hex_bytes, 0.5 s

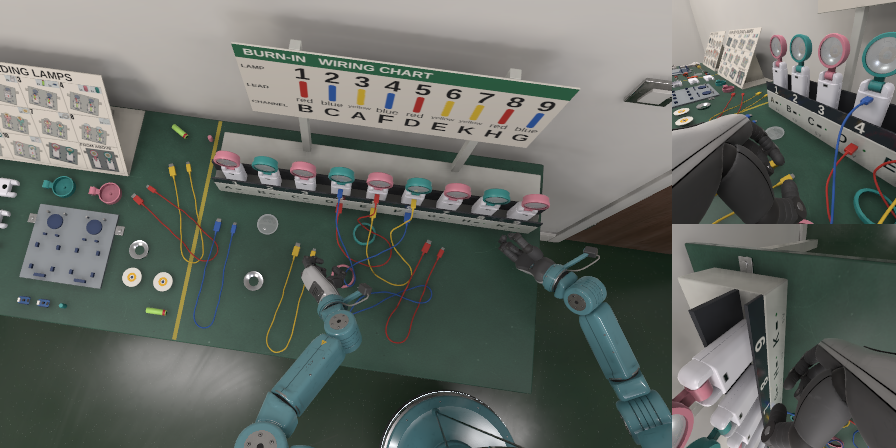R 406 1234 284, -71 -15 69, -12 99 8, 12, tips 17 28 106, 17 66 108, 6 44 74. L -9 1259 216, 29 79 55, 88 0 -47, 12, tips 17 -28 106, 17 -66 108, 7 -44 74. Base. Camera 1357, 1 97 24, 100 -1 0

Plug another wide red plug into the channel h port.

800800800800800800DF5800800800800800800800800800800800800800800800E008008008008008008008008008007F71867F3
